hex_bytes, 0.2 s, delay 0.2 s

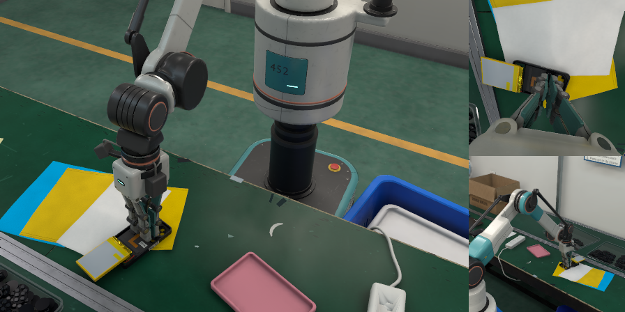R -173 683 584, -8 99 -8, 67 11 74, 6. Camera 711, 0 66 75, 100 1 0

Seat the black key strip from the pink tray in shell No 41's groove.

801800800800800800ECC
